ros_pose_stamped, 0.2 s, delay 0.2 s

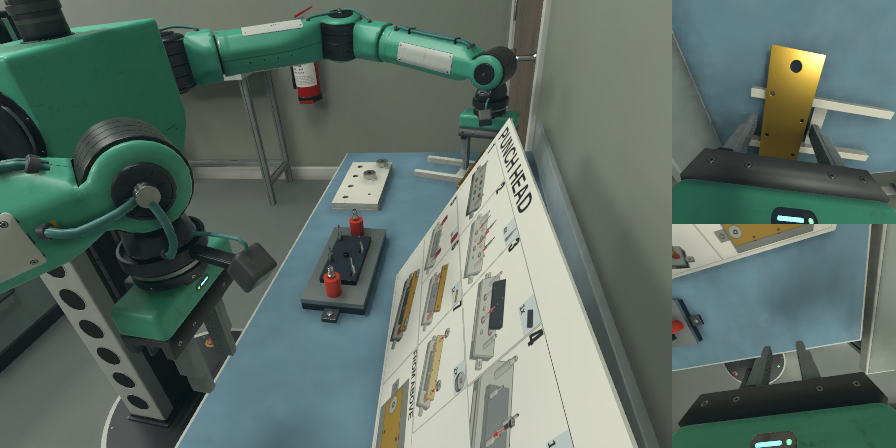R 477 -361 133, -1 -1 -100, -1 -100 1, 35. L 758 301 27, -1 0 -100, -95 31 1, 76. Base. Camera 708 -582 454, -29 79 -54, 96 26 -13
right_pose: {position: {x: 0.4772, y: -0.3611, z: 0.1331}, orientation: {x: 1.000, y: -0.006, z: -0.003, w: 0.004}}
right_gripper: {position: 0.0345}
left_pose: {position: {x: 0.7584, y: 0.3007, z: 0.0273}, orientation: {x: 0.587, y: -0.810, z: -0.003, w: 0.002}}
left_gripper: {position: 0.0757}
base: {forward: 0.0000, left: 0.0000, turn_left: 0.000}

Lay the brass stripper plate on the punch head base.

right_pose: {position: {x: 0.4771, y: -0.3613, z: 0.1330}, orientation: {x: 1.000, y: -0.006, z: -0.003, w: 0.003}}
left_pose: {position: {x: 0.7584, y: 0.3006, z: 0.0237}, orientation: {x: 0.587, y: -0.810, z: -0.003, w: 0.002}}
